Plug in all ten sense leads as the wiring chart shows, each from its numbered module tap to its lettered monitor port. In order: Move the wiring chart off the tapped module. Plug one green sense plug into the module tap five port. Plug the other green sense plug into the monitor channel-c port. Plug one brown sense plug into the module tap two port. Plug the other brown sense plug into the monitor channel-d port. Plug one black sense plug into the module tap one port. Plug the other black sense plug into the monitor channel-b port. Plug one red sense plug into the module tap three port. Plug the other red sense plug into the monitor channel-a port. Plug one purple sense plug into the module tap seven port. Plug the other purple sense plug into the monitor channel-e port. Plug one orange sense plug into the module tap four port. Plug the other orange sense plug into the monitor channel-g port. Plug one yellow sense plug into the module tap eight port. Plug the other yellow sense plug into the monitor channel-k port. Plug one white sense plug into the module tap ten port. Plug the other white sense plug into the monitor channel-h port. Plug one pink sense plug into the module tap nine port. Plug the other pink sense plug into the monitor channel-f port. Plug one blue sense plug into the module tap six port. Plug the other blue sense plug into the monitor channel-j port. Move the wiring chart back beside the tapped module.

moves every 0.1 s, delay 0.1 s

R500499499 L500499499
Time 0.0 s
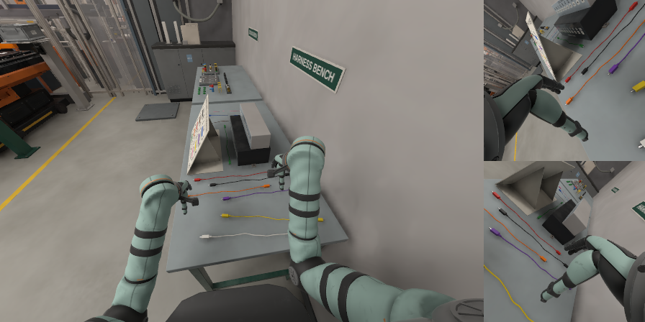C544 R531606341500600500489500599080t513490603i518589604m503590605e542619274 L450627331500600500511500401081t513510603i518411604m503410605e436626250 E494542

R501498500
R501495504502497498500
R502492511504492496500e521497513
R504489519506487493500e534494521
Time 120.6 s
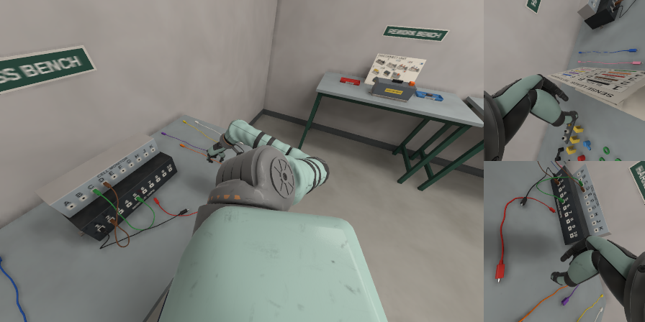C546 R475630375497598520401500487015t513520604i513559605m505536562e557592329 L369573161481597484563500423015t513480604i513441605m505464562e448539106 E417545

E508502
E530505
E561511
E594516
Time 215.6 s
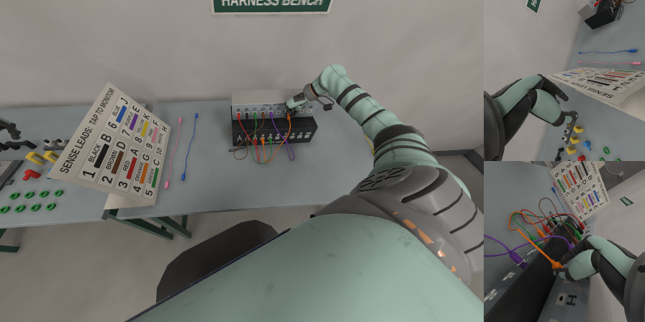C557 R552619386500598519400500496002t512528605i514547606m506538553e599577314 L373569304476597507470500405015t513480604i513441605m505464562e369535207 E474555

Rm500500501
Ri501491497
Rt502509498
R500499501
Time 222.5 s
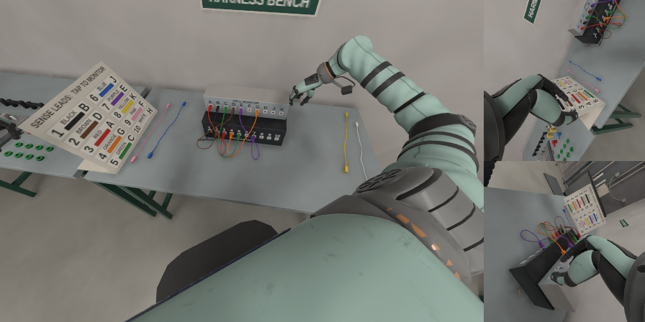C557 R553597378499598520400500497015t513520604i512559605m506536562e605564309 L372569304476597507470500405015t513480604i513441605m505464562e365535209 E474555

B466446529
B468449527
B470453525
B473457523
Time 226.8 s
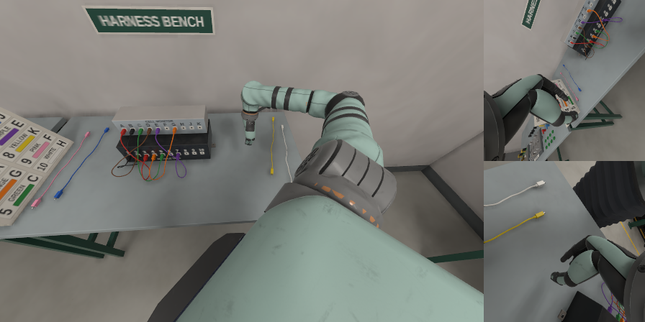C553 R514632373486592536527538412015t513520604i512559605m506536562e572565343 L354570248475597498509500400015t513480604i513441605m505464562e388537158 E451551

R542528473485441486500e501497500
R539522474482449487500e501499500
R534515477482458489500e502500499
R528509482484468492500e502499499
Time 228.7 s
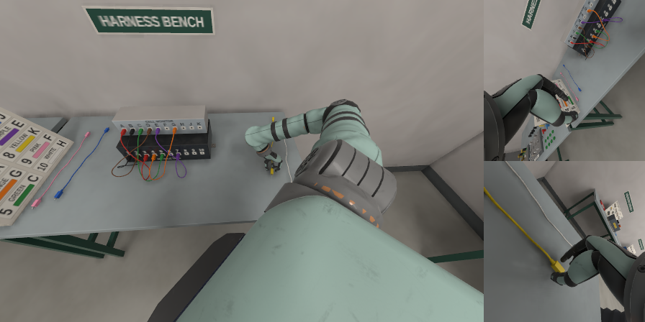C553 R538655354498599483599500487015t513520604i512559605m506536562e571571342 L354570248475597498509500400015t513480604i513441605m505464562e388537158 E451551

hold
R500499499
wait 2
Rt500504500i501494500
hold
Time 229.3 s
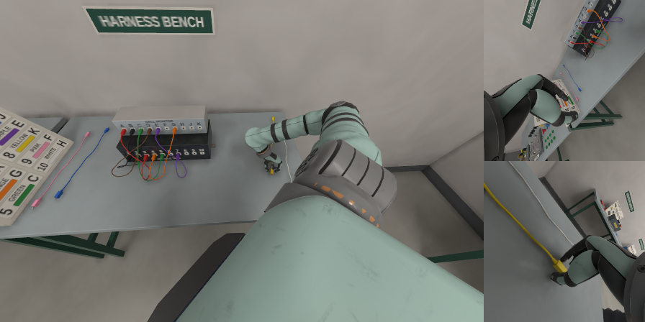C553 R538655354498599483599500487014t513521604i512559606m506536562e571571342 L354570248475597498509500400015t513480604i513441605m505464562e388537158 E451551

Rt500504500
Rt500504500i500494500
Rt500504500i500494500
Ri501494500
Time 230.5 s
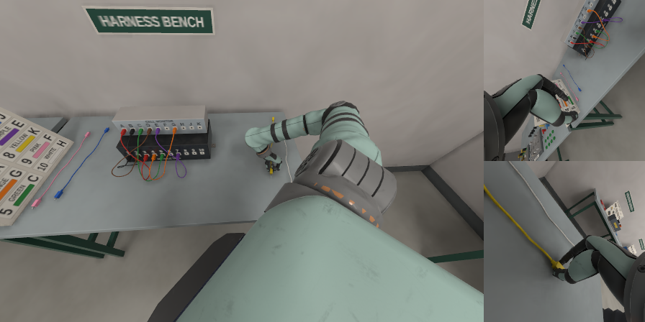C553 R538655354498599483599500487002t513527604i514547605m506537559e571571342 L354570248475597498509500400015t513480604i513441605m505464562e388537158 E451551

hold
Rm500500497
hold
hold
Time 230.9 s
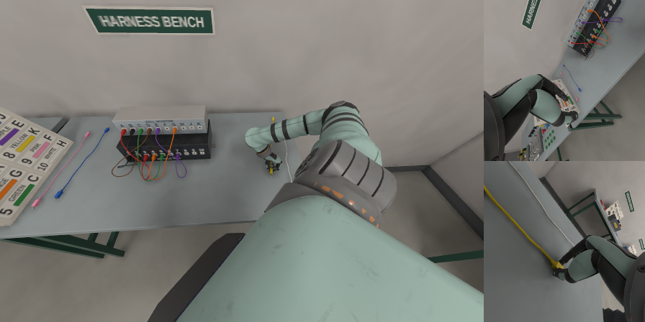C553 R538655354498599483599500487002t513527605i514547606m506537556e571571342 L354570248475597498509500400015t513480604i513441605m505464562e388537158 E451551

R501494499m500500498
R501486499
R500480499t501506498i501494498m500501498
R501479500i501495498m500501500
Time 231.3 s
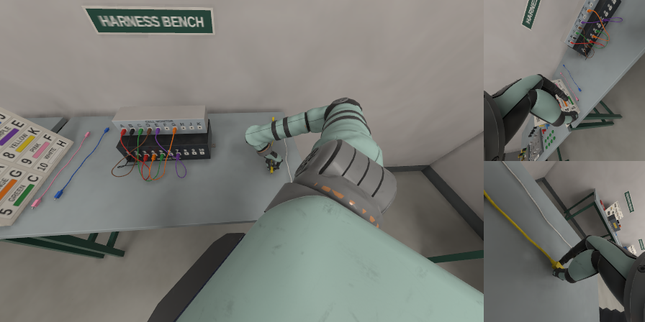C553 R538650354498599484599500487002t513527605i514548606m506537554e572567342 L354570248475597498509500400015t513480604i513441605m505464562e388537158 E451551

R501485499t501505499i501496499m500500501
R500493499i500496499m500500502
Rm500499502
Ri500495498m500500502
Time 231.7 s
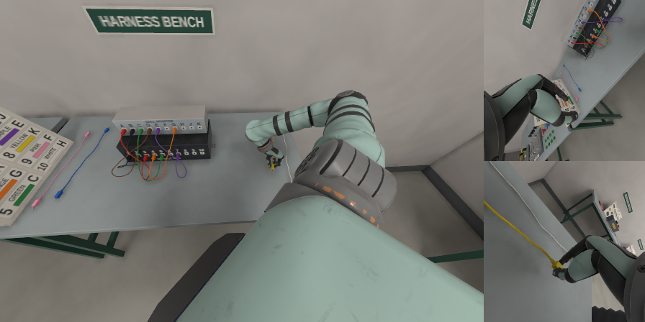C553 R538647354498599483599500487002t513528605i513549606m506537555e573564343 L354570248475597498509500400015t513480604i513441605m505464562e388537158 E451551

Ri501494498
R496498498500503500500t500506498i501493498
R489497495500510500500
R481496493500517500500m500500499
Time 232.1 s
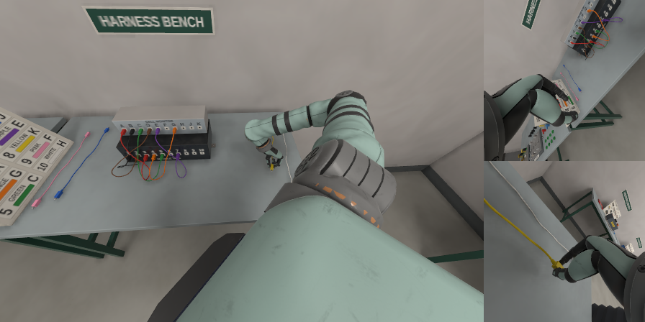C553 R536646353497599484598500480002t513528605i513548606m506537556e571565343 L354570248475597498509500400015t513480604i513441605m505464562e388537158 E451551

R474495491500523500500
R469494490500527501500
R468494490500528501500t501507498i501492498
R468494489499528500500t501509497i502491497m500500499
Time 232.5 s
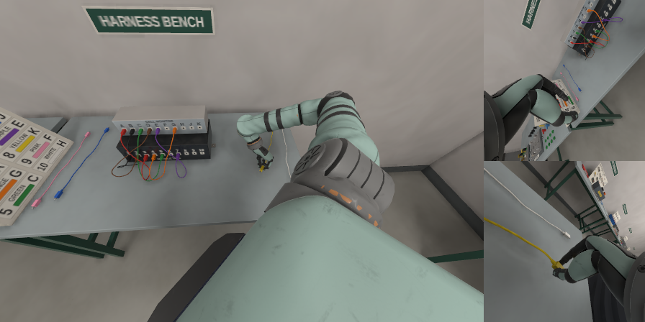C553 R523645349491599486583500444002t513528604i513548606m506537556e565567346 L354570248475597498509500400015t513480604i513441605m505464562e388537158 E451551

R468494489500528500500t501510497i502490496m500500498
R468494489500528501500t501511496i502488495
R468494489500529501500t502513496i502487495
R468494489500529501500t502514495i502486495m500501499
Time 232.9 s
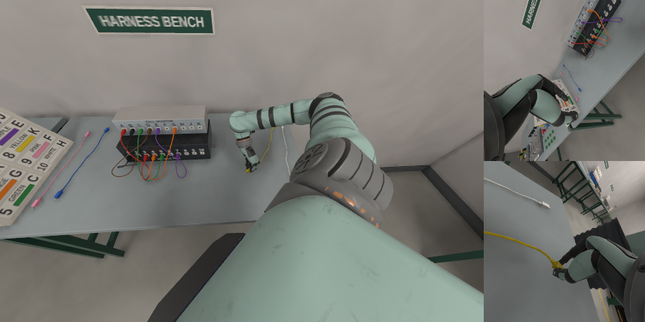C553 R508643345486599492551500414002t513528604i514547606m506537554e561568347 L354570248475597498509500400015t513480604i513441605m505464562e388537158 E451551

R468494489500528501500
R468494489500528501500
R467494489500529501500
R468494491500528501500
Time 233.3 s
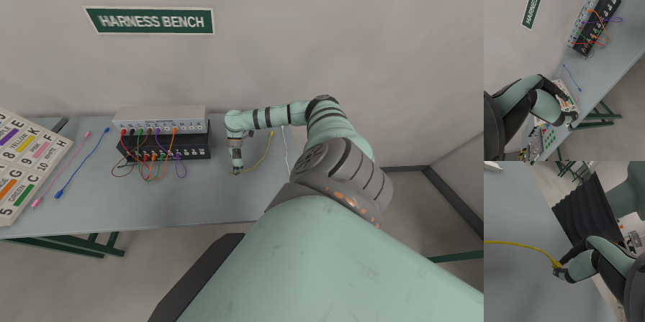C553 R493641340484599498510500400002t513529604i513548606m506538553e559571347 L354570248475597498509500400015t513480604i513441605m505464562e388537158 E451551

R468495495500528501500
R468496499500529501500
R468497503500529502500
R468498508501528502500
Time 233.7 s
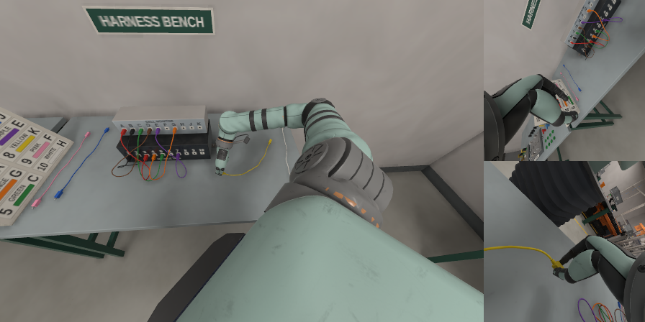C553 R478639340485599505466500406002t513529604i513548606m506538553e557573347 L354570248475597498509500400015t513480604i513441605m505464562e388537158 E451551

R468498511501528501500
R469498512501529501500
R468498513501529501500
R468499513501528501500
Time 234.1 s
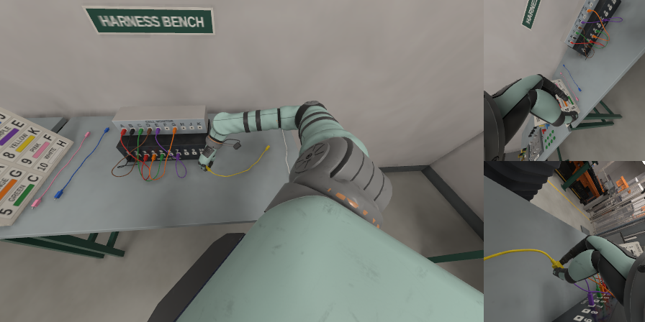C553 R464639346489599511429500429002t513529604i513548606m506538553e552575348 L354570248475597498509500400015t513480604i513441605m505464562e388537158 E451551

R468498513501528501500
R469498513501529501500
R468498513501529501500
R470498512501527501500
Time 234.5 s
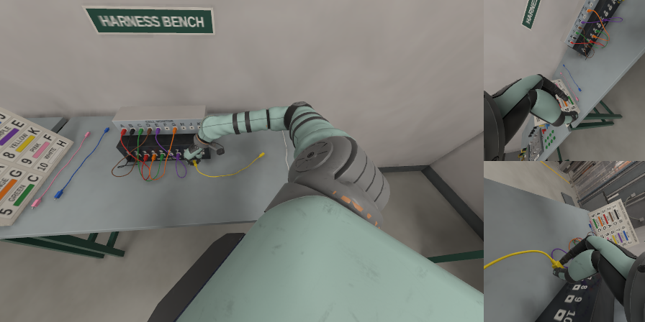C553 R449639352495599514406500466002t513529604i513548606m506538553e543577349 L354570248475597498509500400015t513480604i513441605m505464562e389537158 E451551

R473499511502524501500
R479501511502519501500
R487505512501512500500
R494508511501506500500
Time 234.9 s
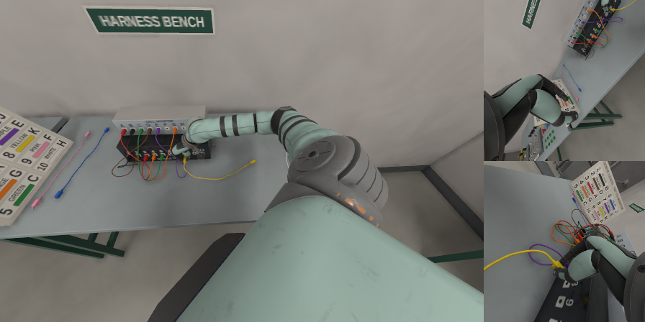C553 R440641357499599515400500494002t513529604i513548606m506538553e534581348 L354570248475597498509500400015t513480604i513441605m505464562e389537158 E451551

R499509510
R501507508t500511497i502487495
R501503505t500506498i501492497
R501501501501500500500t500505499i501493498
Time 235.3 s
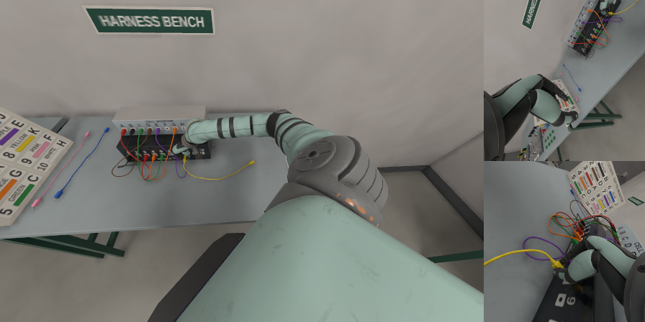C553 R439644360499599516400500496002t513528604i513548606m506538553e533582347 L354570248475597498509500400015t513480604i513441605m505464562e389537157 E451551

Rm500499501
hold
R501498500t501507498
hold
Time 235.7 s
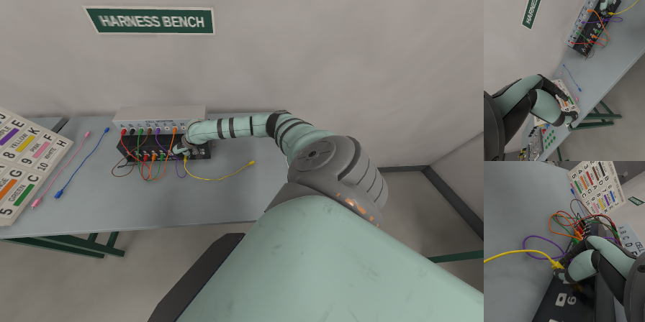C553 R439644360500599517400500496002t513527604i513548606m506537554e533583347 L354570248475597498509500400015t513480604i513441605m505464562e389537158 E451551

hold
R502499501498499500500
R502499503
hold
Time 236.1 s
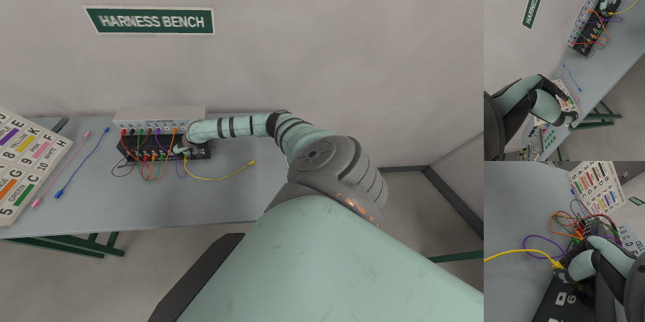C553 R439644361500599515400500495002t513528604i513548606m506537554e532582347 L354570248475597498509500400015t513480604i513441605m505464562e389537157 E451551

R501498503
R501499505
R501499505
hold
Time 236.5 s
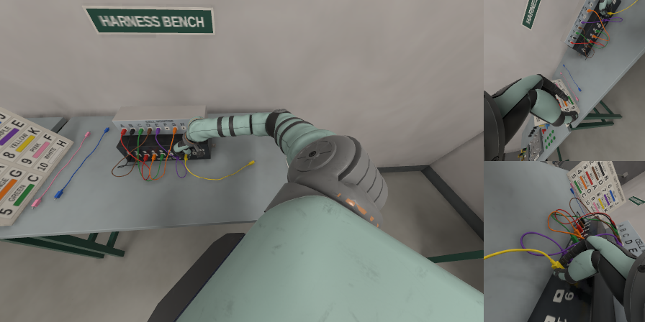C553 R439644363499599515400500495002t513528604i513548606m506537554e532582347 L354570248475597498509500400015t513480604i513441605m505464562e389537158 E451551

R502499501500500500500t500508498i501492497
R502499501t501509497i502490496
Rt501511497i502489496m500500499
R502499502t502516494i503484493
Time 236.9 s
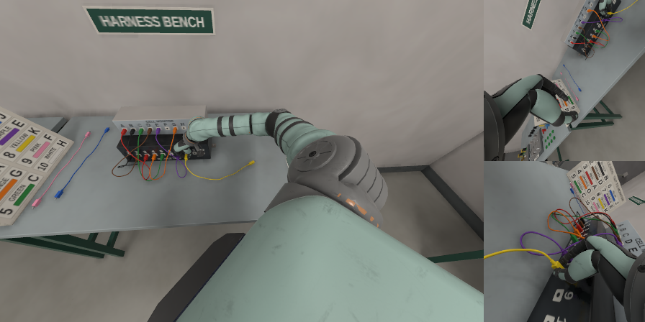C553 R439644363500599514400500495002t513528604i514547606m506537554e532582347 L354570248475597498509500400015t513480604i513441605m505464562e389537158 E451551

R502499503t503525489i505475487m499500500
R502499505t503531484i506469482
R502499506i506469481
R503500507t503531484m500501499
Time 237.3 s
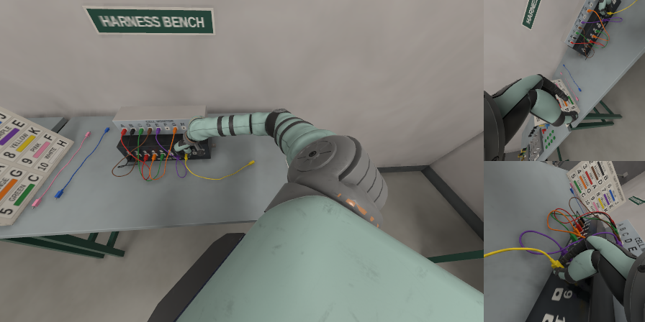C553 R439644364499599514400500495000t514529604i514547606m505537554e532582348 L354570248475597498509500400015t513480604i513441605m505464562e389537158 E451551

R503500508t503530484
R503500508
R504500508
R504500508
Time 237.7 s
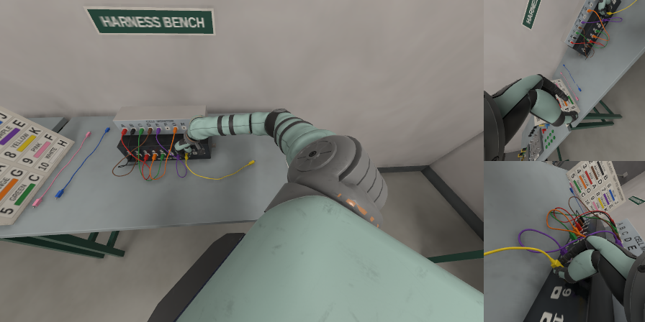C553 R439645366499599514400500494000t515530604i514547606m505538553e532582348 L354571249475597498509500400015t513480604i513441605m505464562e389537159 E451551

R503500508
R503499508
R502500507
R502500506
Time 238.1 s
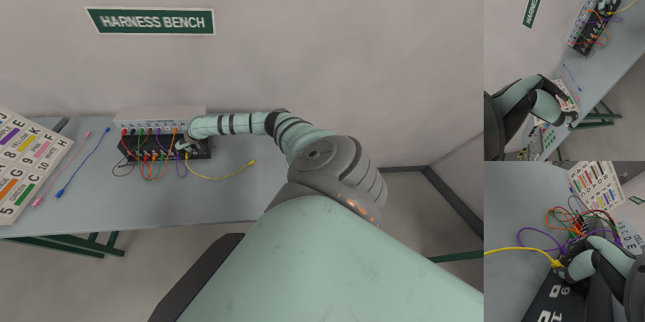C553 R439645366499599514400500495000t515530604i514548606m505538553e532582348 L354571249475597498509500400015t513480604i513441605m505464562e389537159 E451551

hold
hold
hold
R502499502t501526487i505471483
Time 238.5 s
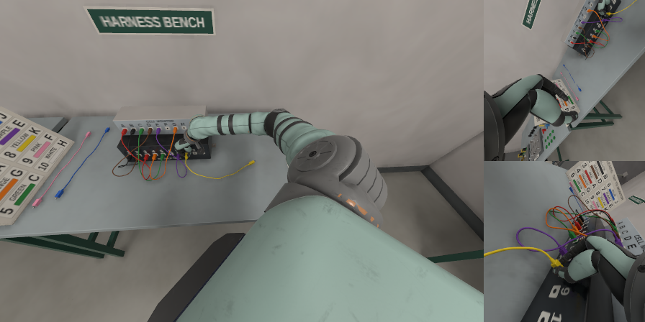C553 R439645366499599514400500495000t515530604i514548606m505538553e531582348 L354571249475597498509500400015t513480604i513441605m505464562e389537159 E451551

R501499499500500500500t500513495i502486494
R501499499t501500500i500501500
Rt501499500
Rt500499500i499501500
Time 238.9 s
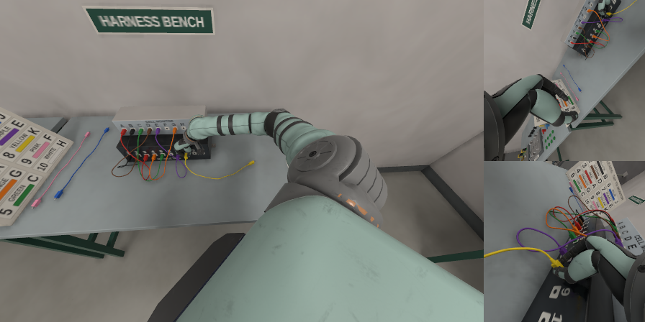C553 R439645365499599514400500495003t515528604i514550606m505538553e531582347 L354570248475597498509500400015t513480604i513441605m505464562e389537157 E451551

R501496499t500498500i500501500
R502483496500501500500t500496500i500503500
R507469494500503500500t499491500i499510499m500498503
R524462496501509500500t499493500i499509499m500499503
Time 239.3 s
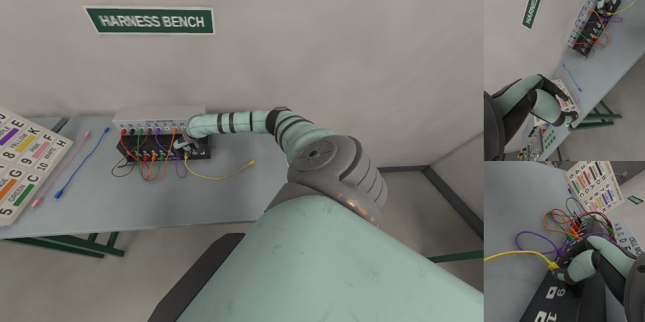C553 R440638364500599514400500497009t515524604i514553606m505538553e534578349 L354571248475597498509500400015t513480604i513441605m505464562e389537157 E451551

R541460497501515500500t498496500i499506499m500500506
R552464498500519500500i499501500m500500505
R559471500500522500500m500500505
R562482500501523500500m500499503
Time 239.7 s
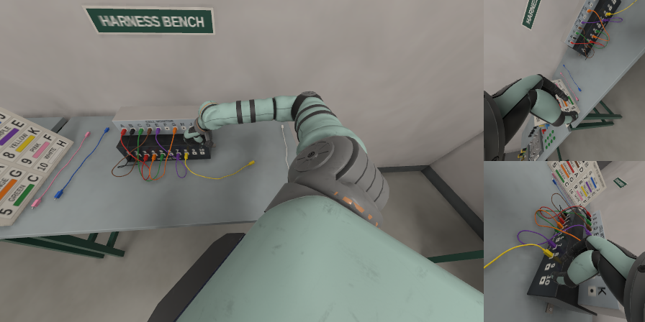C553 R465622364504599516404499529015t513520604i513559605m505537560e555566350 L354570248475597498509500400015t513480604i513441605m505464562e388537157 E451551

R564492500501523499500m500500503
R564501501501523499500
R563510501501523499500
R559522500500523498500
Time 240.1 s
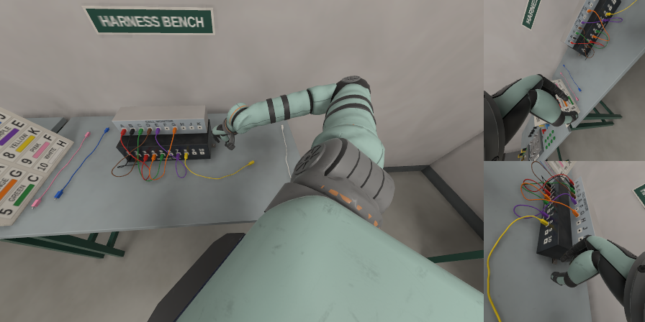C553 R489623364509598515417499556015t513520604i513559606m505537562e574553343 L354570248475597498509500400015t513480604i513441605m505464562e388537158 E451551

R556532500500523498500
R550537501501522498500
R543538500501520498500
R527533499501513499500
